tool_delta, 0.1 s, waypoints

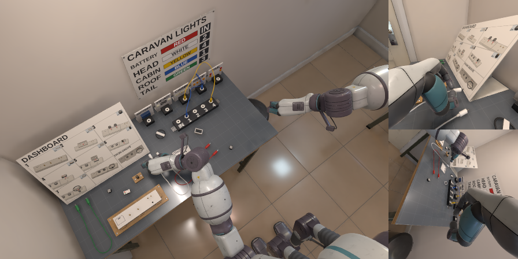R 369 922 514, -8 82 57, -99 0 -13, 8, tips 24 38 133, 26 79 135, 9 55 93. L -187 1054 311, -44 81 38, 82 19 54, 0, tips 24 -42 134, 27 -67 136, 9 -56 79. Base. Camera 1911, 0 92 40, 100 0 0

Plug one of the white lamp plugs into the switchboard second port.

R500501501500500500501t500500500i500501500m500500500 L527509479502498527501t501492496i501506496m500500500 B499500500
